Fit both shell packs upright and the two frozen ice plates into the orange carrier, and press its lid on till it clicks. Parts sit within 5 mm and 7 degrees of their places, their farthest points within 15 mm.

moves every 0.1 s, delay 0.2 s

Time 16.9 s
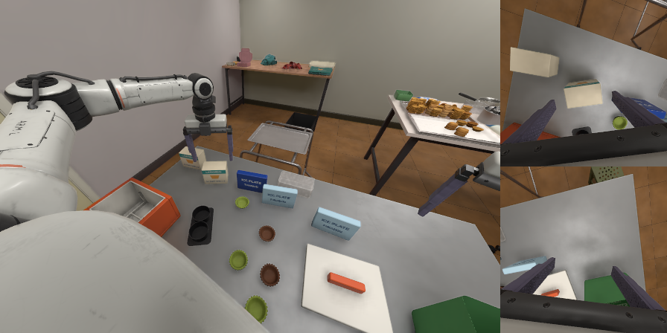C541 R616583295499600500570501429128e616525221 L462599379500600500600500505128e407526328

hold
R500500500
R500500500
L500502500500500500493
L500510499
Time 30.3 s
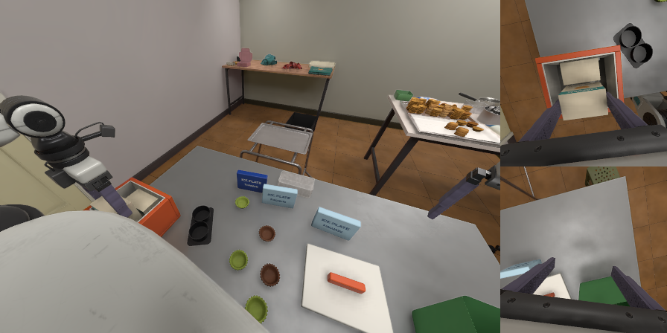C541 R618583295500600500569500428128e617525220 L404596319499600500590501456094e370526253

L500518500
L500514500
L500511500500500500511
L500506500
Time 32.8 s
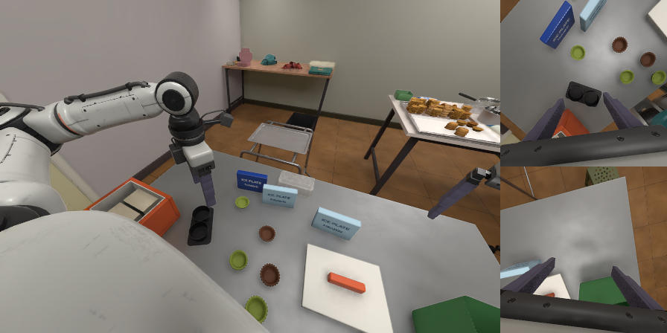C541 R618583295500600500569500428128e617525220 L469588328499600500552500414088e394535318

L563500499500518499496e563506527
L563501497500518499500e563497520
L563501496501518499496e562494514
L563500495501518499500e562495508
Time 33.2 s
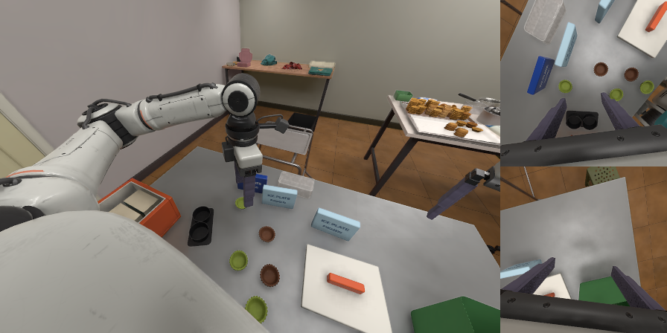C541 R618584295500600500569500428128e617525220 L497589328499600499526500404079e422540334

L563500494500518499500e562498502
L563500493500519499500e559497497
L562501491500519498496e557496492
L562502490500518498500e556495487
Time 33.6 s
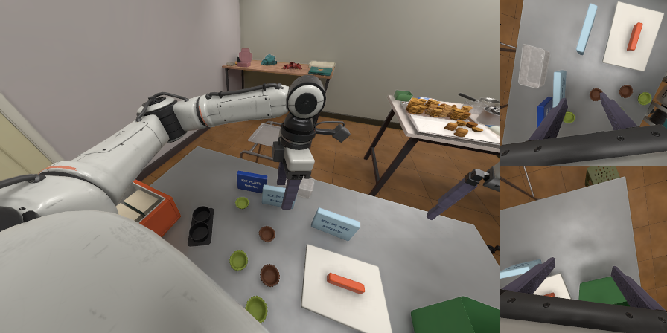C541 R618584295500600500569500428128e617525220 L525589326499600500499499400075e450538338

L562503490500518499500
L556509491501517499500
L547515492501515498500
L530518495500511498500
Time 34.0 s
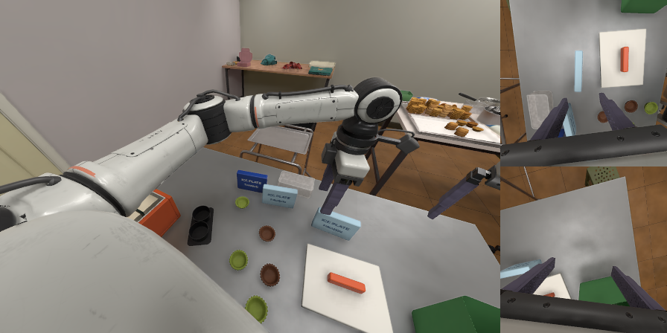C541 R618583295500600500569500428128e617525220 L552589322498600499471499404071e477535333

L515517499500507499500
L506511501
hold
hold
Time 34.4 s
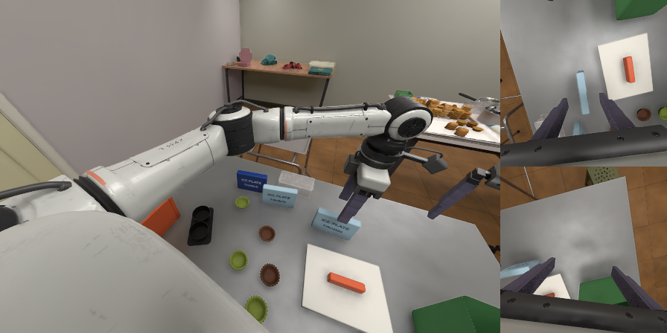C541 R618583295500600500569500428128e616525220 L564596320499600500458499409071e490537325

L500500501500500499500
L500501500500500499490
L500506500500501500500
L500512500500501500473
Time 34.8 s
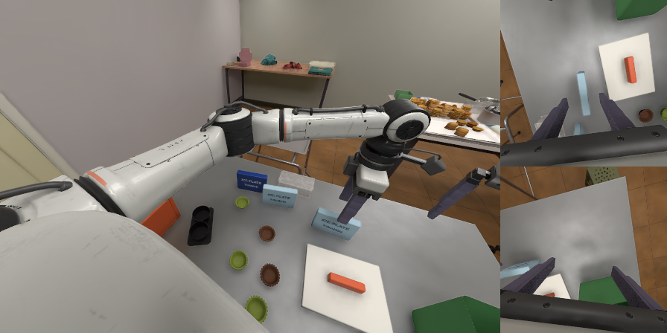C541 R618583295500600500569500428128e616525220 L564596320500600500458500409071e489538326

L500516499500501500500
L500517500500501500484
L500515500
L500512500
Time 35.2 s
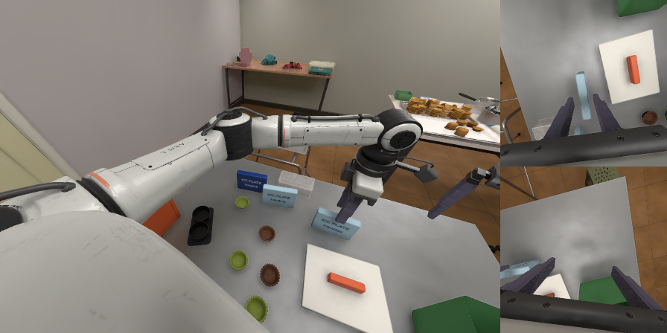C541 R618583295500600500569500428128e617525220 L564602320500600500456500410042e489540326

hold
L500502500
hold
hold
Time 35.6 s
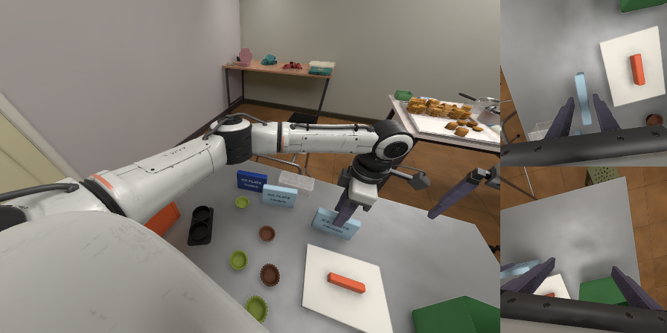C541 R618583295500600500569500428128e617525220 L564606320500600500456500410042e489543325

L500500500500500500476
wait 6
L500500500500500500496
hold
hold
L500491500
L500480500
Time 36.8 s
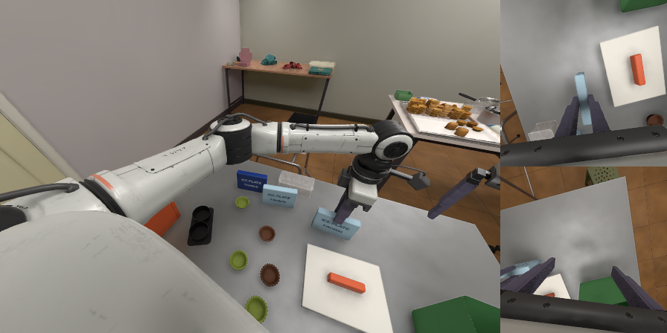C541 R618583295500600500569500428128e616525220 L564606320500600500456500410022e489543326

L501464500
L499452500e501473501
L491445500e494469504
L481445502500499500500e485471508
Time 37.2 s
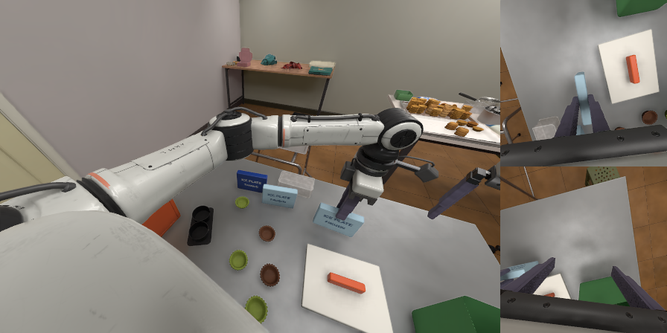C541 R618583295500600500569500428128e616525220 L564595320500600500456500410022e489535326

L465455504500496500500e471467514
L451468504500493500500e454469519
L442481505499489500500e445483520
L438491505499485501500e443501518
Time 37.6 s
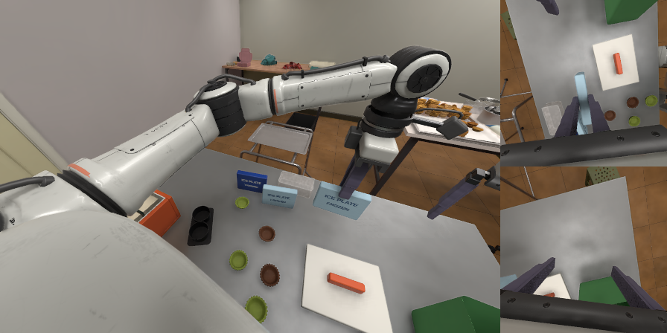C541 R618583295500600500569500428128e616525220 L552574321501600501460501408022e476522332

L436498505499483501500e443509514
L436500505499482501500e440508509
L436500505499482501500e440505503
L437500506500482501500e440503497
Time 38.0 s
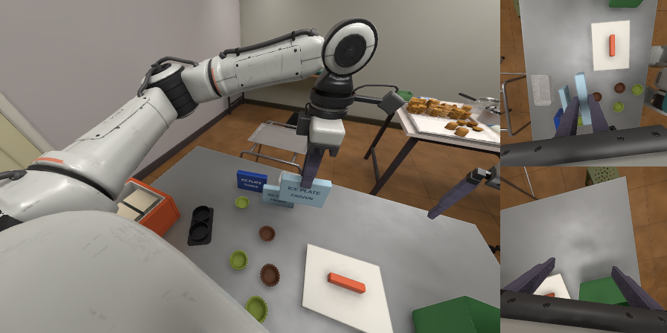C541 R618583295500600500569500428128e616525220 L529570323501600500478501402022e457523337

L437499506500482501500
L436500505499482501500
L436500505499482501500
L436500505499482501500
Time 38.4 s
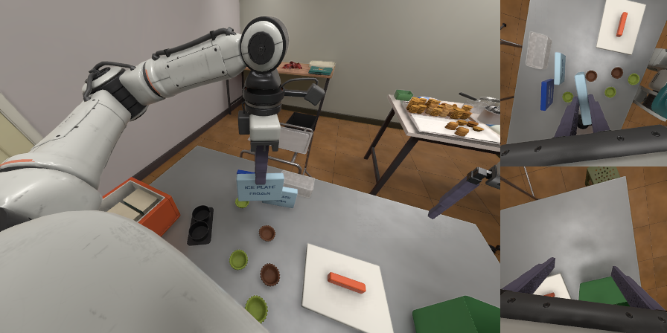C541 R618583295500600500569500428128e616525220 L501570325501600501505501400022e429524336

L436500505499482501500
L436500506500482501500
R500500500 L436500506500482501500
L436500505500482501500
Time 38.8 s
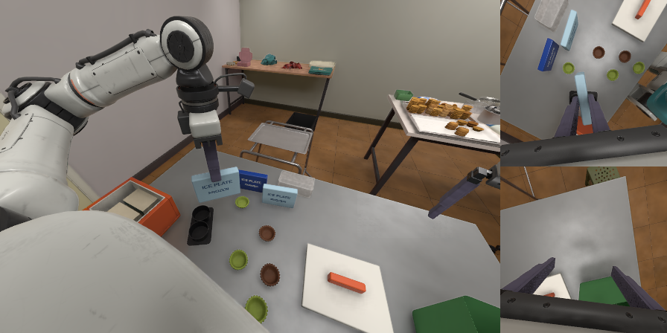C541 R618583295500600500569500428128e616525220 L473570327501600500532500405022e402528324

L436500505500482501500
L436500506500482501500
L437500506499482501500
Re500499500 L436500505499482501500e478494446
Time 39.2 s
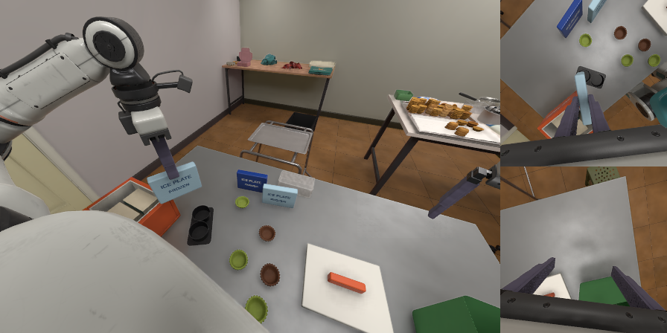C541 R618583295500600500569500428128e617525220 L445570329501600500556500417022e381533303

L436501505500482501500e482480443
L436500506501483501500e489470446
L441502506501484501500e496468456
L448504505500485501500e501468467
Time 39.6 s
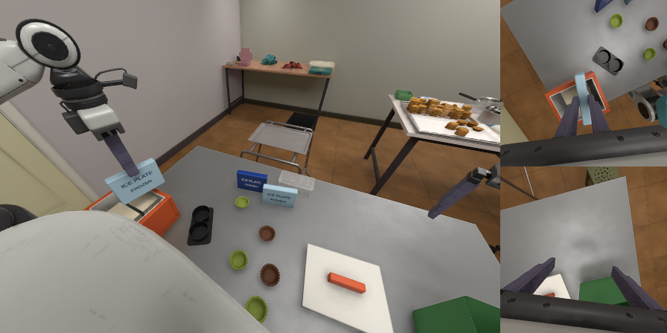C541 R618583295500600500569500428128e617525220 L414571332501600499578499438022e370527273

L462505504500489501500e503474479
L477506502500493501500e502487489
L490505501e501495496
L496501501e500499498
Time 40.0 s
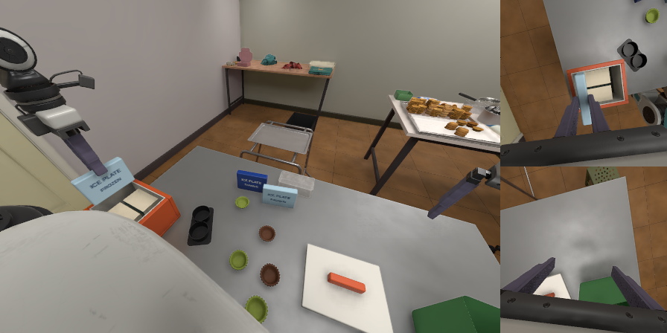C541 R618583295500600500569500428128e617525220 L395572333501600500588499453022e371518264

hold
hold
L502505499
L503511498
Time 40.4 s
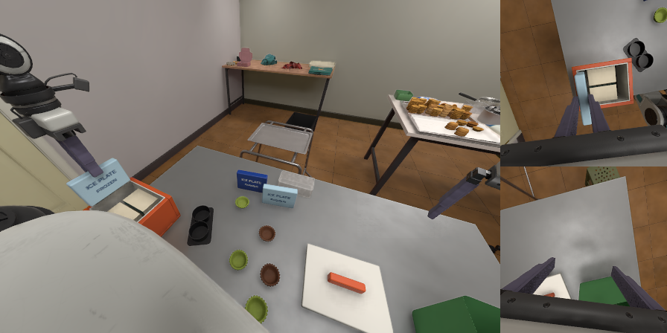C541 R618583295500600500569500428128e617525220 L392574334500600500589500455022e371516263

L501515499
L499518500
L498521500
L498522501
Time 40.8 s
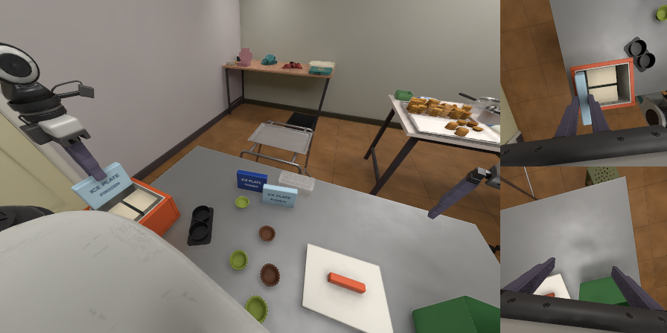C541 R618583295500600500569500428128e616525220 L393578333500600500589500455022e371517262

L499521501
L500521500
L500519500
L500516500
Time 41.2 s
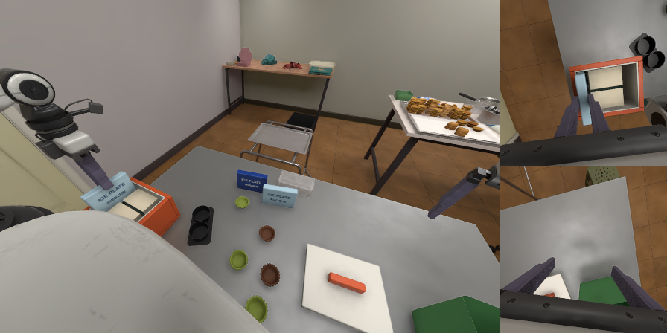C541 R618583295500600500569500428128e617525220 L392588334500600499589499455022e371518262

L501512500
L501510499501500500510
L500505499500500500505
hold
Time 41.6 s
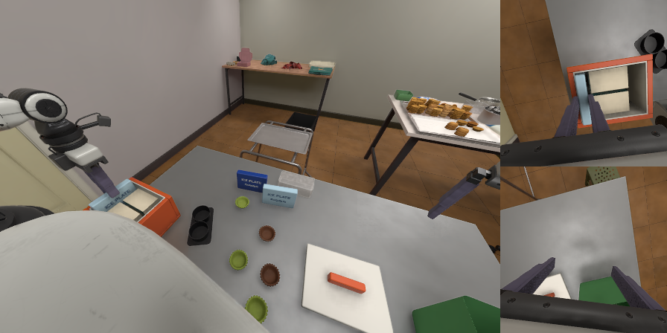C541 R618583295500600500569500428128e617525220 L392596334500600500589500455022e370519263

hold
hold
hold
L502493500e499504499
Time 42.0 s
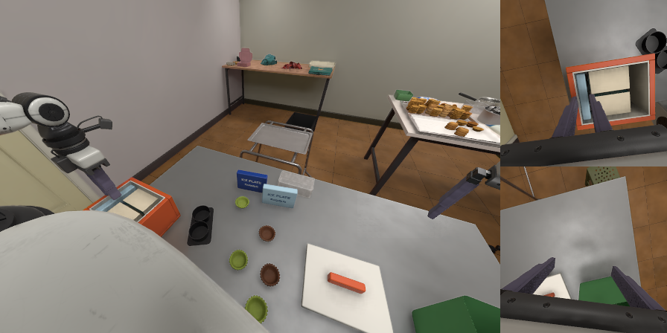C541 R618583295500600500569500428128e616525220 L392597333500600500589500455027e370519263

L506485501e499502499
L519481503500502500500
L534481505500504500504
L547486507500508500500
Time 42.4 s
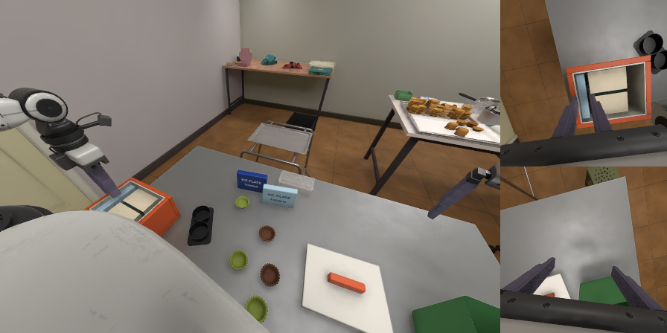C541 R618583295500600500569500428128e617525220 L394594334500600500589500455027e370519263

L555492509500513500508
L559497509500515500500
L560499509500516500505
L559500509500517499500
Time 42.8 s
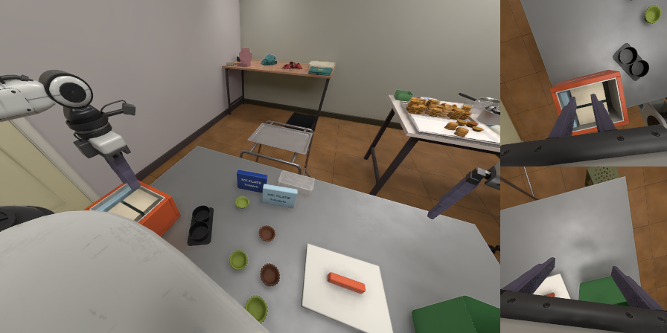C541 R618583295500600500569500428128e616525220 L413588337500600500583500444035e371520274

L559501509500517499506
L559500509500517500500
L559500509500517500506
L559500509500517499500
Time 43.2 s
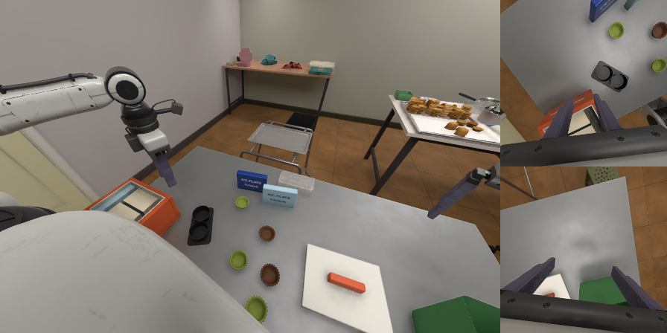C541 R618583295500600500569500428128e616525220 L439588341500600500566500425046e378527297

L559500509500517499506e548522546
L560500509500517500500e551516541
L560500509500517500505e554513535
L559500509500517499500e554510528
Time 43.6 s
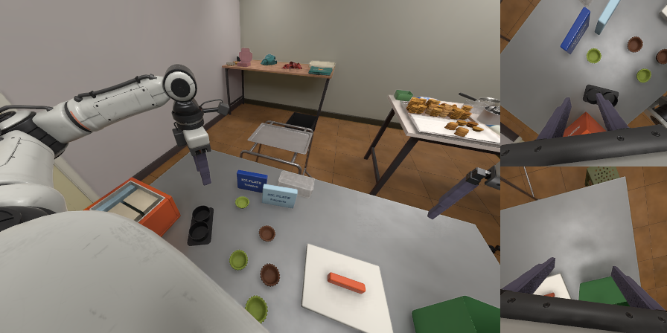C541 R618583295500600500569500428128e617525220 L469588345500600500542500409058e403540325

L559501509500517499504e554499523
L559501509501517499500e551490518
L560500509501517499503e554489514
L560502509501517499500
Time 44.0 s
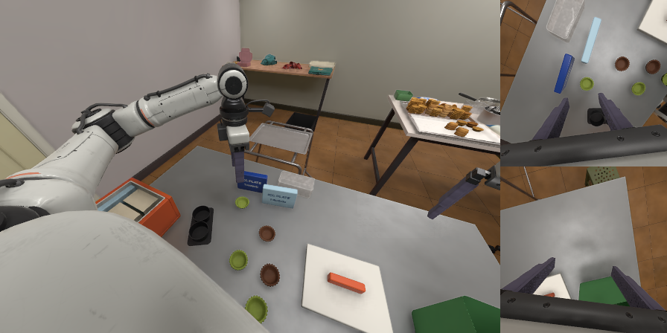C541 R618583295500600500569500428128e617525220 L492588349499600499520499402067e422541334

L558505509501517499500
L552510508501516499500
L543515507501513499500
L528517505500510499500
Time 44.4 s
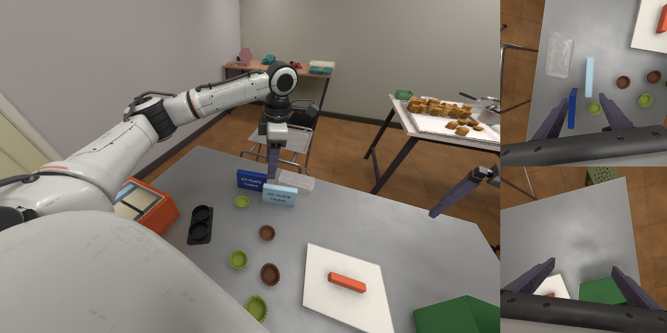C541 R618582295500600500569500428128e616524220 L520588353499600500491499400070e452538338

L513517503500506499500
L504511502501503499500
hold
hold
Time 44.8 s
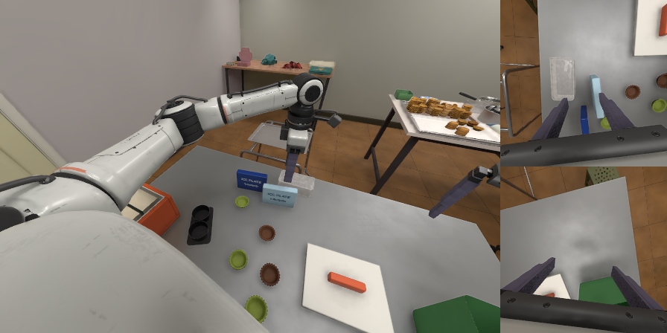C541 R618582295500600500569500428128e616524220 L531595355499600499478499403070e460540337

hold
B496500500
B485500501
B474500503
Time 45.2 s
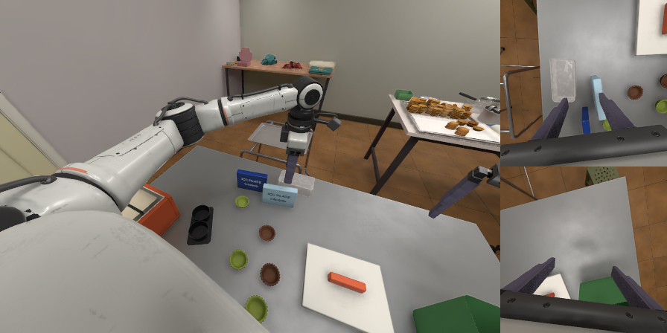C541 R618582295500600500569500428128e616524219 L531595355500600500477500403070e459540337

R498498498500500500500 B471500503
B480500502
hold
hold
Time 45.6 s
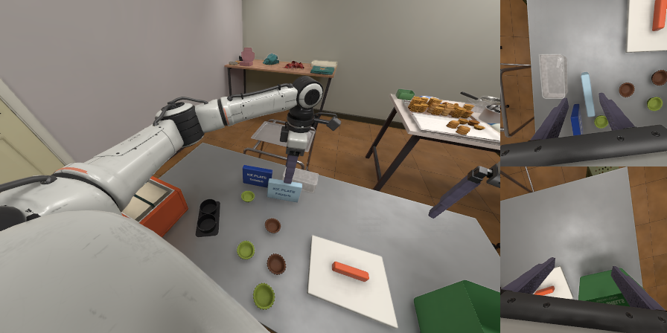C541 R618582295500600500569500428128e617524221 L531595355500600500477500403070e460540338

hold
hold
hold
hold
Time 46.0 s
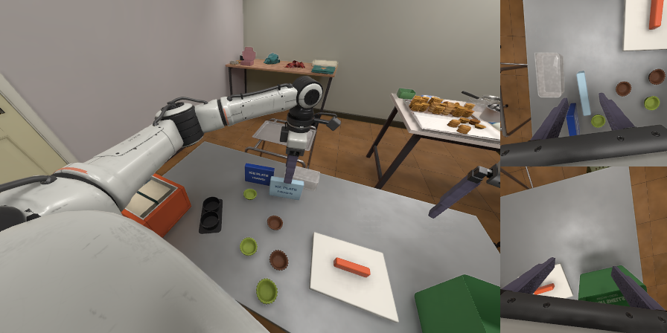C541 R618583295500600500569500428128e616524220 L531595355500600500477500403070e459540337

L501507500500500500492
L501513500500500500474
L500517500
L500517500500500500472
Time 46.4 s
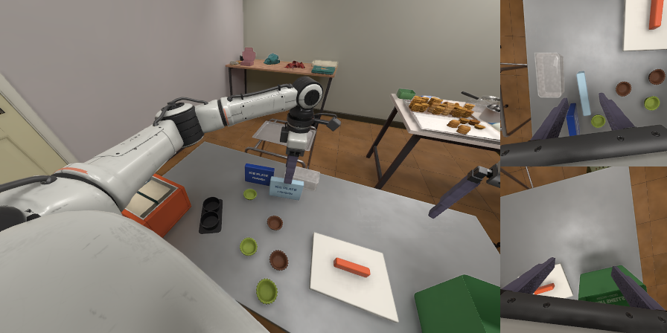C541 R618582295500600500569500428128e616524220 L531596355500600500477500403070e459541337

L500515500
L500512500
L500506500
hold
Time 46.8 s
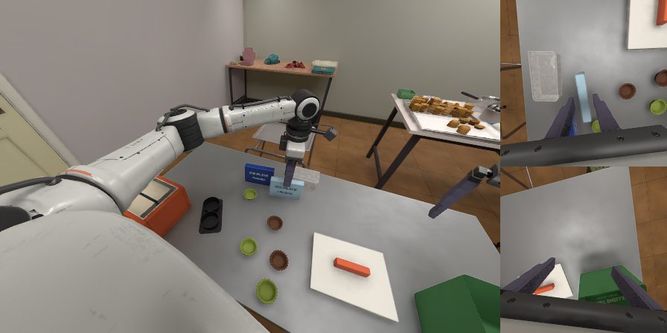C541 R618582295500600500569500428128e616524220 L531604355500600500477500403042e459545337

L500500500
hold
L500500500500500500477
hold
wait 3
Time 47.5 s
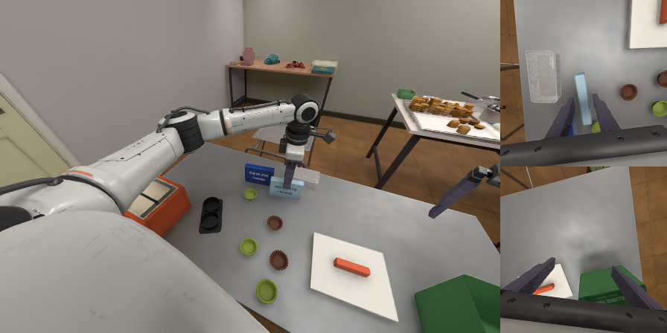C541 R618582295500600500569500428128e616524220 L531605355500600500477500403042e459545337

hold
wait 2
L500492500500500500496
L500483500
L501468500
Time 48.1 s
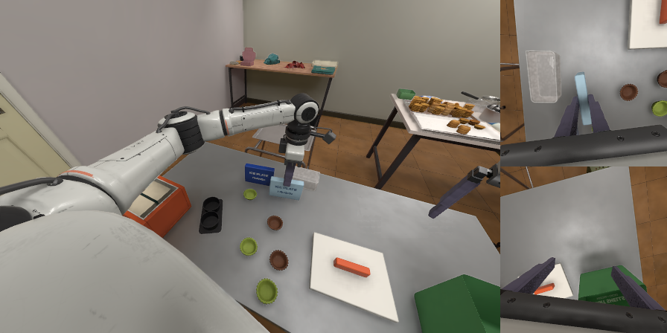C541 R618582295500600500569500428128e616524220 L531605355500600500477500403022e459545337

L500456499
L495448498e500474502
Re500500501 L487446496500499500500e490465502
L473453494500495500500e473467502
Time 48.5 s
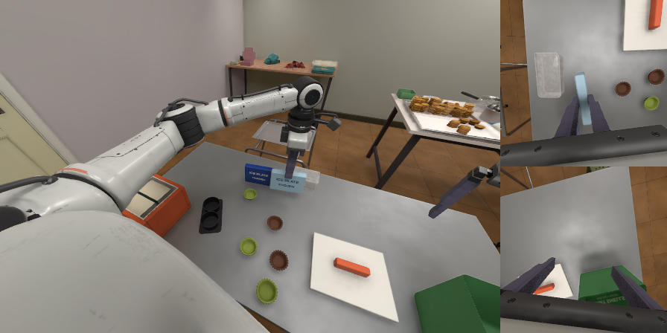C541 R618582295500600500569500428128e616524220 L531590355500600500477500403022e459536337

L460464490500490500500e461479502
L451477487499484500500e455493501
L446486486499479500500e449499498
L442495485499477501500e446503494
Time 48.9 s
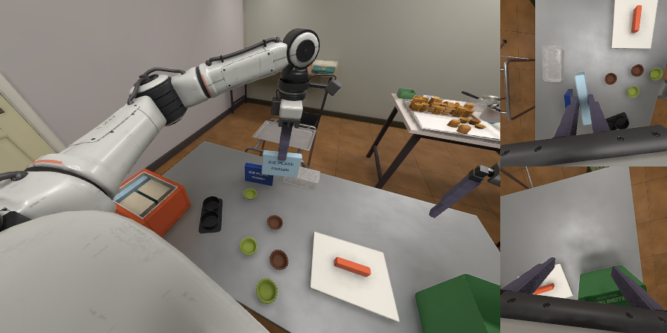C541 R618582295500600500569500428128e616524220 L520572352500600501485501401022e449527338

L442498485499477501500e443504489
L442500485499477500500
L442500485499477500500
L442500484499477501500
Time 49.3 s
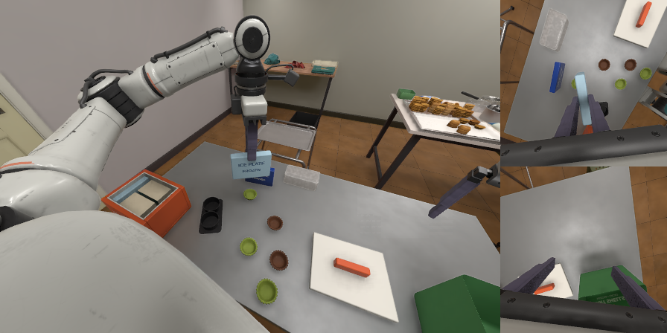C541 R618583295500600500569500428128e616524220 L492569345500600500522500402022e419528333

L442500484499477501500
L442500485500477501500
L442500485500476501500
L442500485499476501500
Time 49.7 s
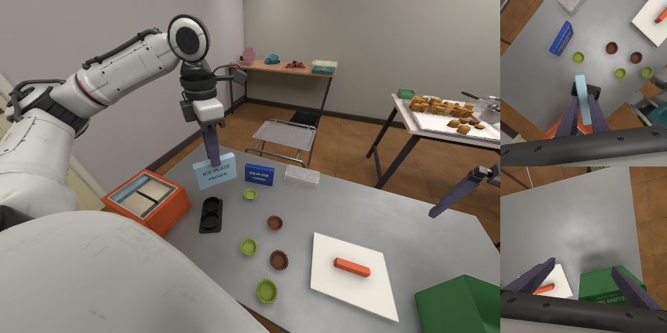C541 R618582295500600500569500428128e616524220 L470569339501600500550500414022e402530324

L443501485499477500500
L447503486500480500500
L455505488500482501500
L469506492499487501500
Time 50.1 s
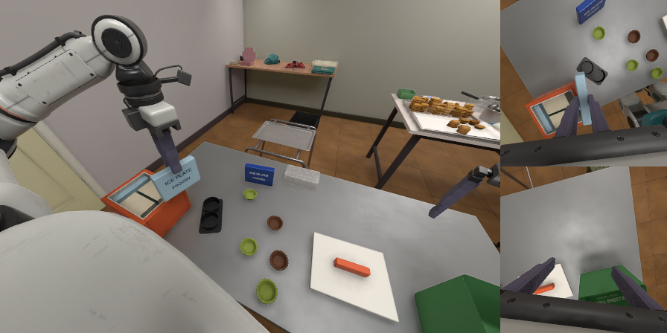C541 R618582295500600500569500428128e616524220 L445569332501600500577499437022e382532304

L481507496500492501500e492496477
L491504498500496501500
hold
hold
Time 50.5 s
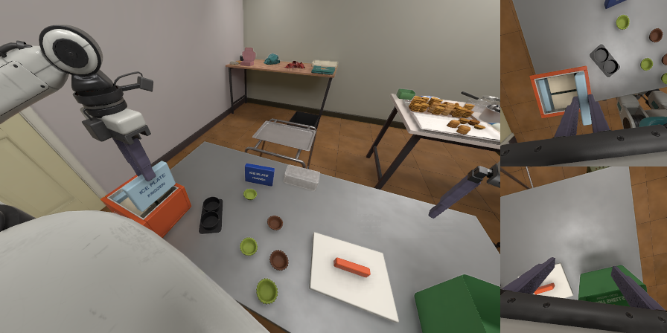C541 R618582295500600500569500428128e616524220 L430573328500600500589500454022e373532286

hold
hold
L499505501
L499511501e497496492
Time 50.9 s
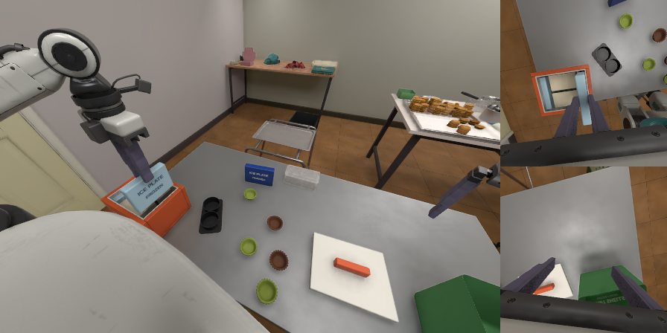C541 R618583295500600500569500428128e616524220 L430573328500600500589500455022e373532287

L500516500e497493491
L501518500e497492491
L501520499e498495493
L502521499e498499495
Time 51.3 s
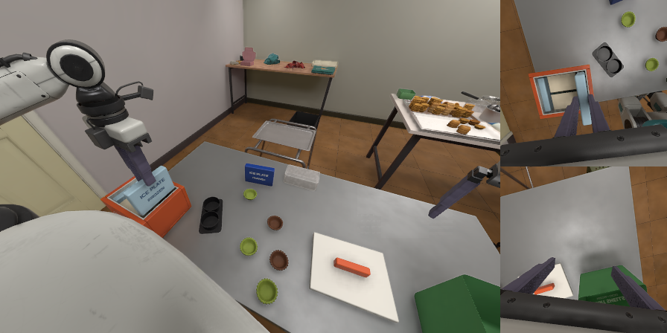C541 R618583295500600500569500428128e616524220 L430579328500600500589500455022e372530283

L502522499e499501497
L500522499e499499496
L500518500e499499497
L500515500e500500499
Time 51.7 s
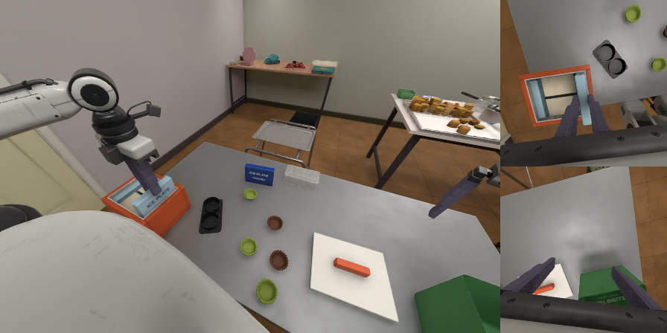C541 R618583295500600500569500428128e616524220 L430588328500600500589500455022e372530282

L500512501
L499511500500500500510
L500505500500500500505
hold
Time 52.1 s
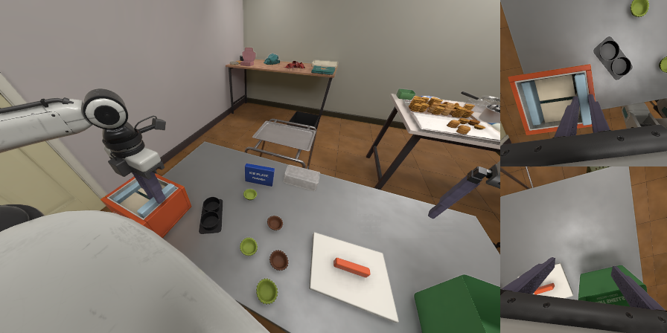C541 R618583295500600500569500428128e616524220 L430596328500600500589500455022e372529281

hold
hold
hold
hold
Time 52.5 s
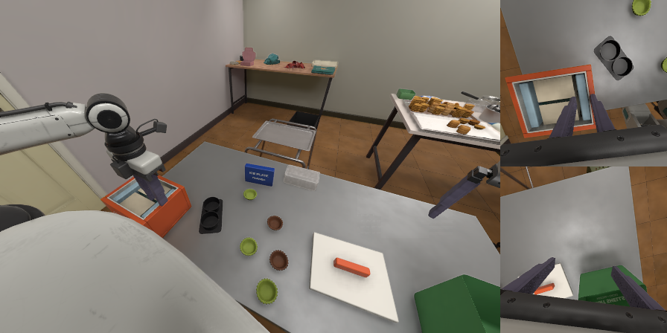C541 R618583295500600500569500428128e616524220 L430597328500600500589500455032e372529281

hold
L501492500
L505484499
L520480498500502500500
L537481497500505500503
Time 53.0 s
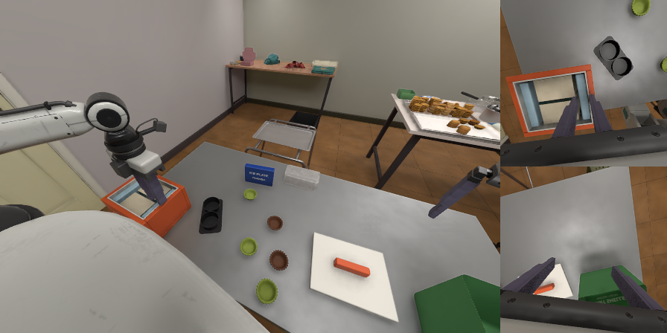C541 R618583295500600500569500428128e616524220 L430595328500600500589500455027e372529281

L551486496500510500500
L559493496500514500506
L562498495500516500500
L562500493500518500504
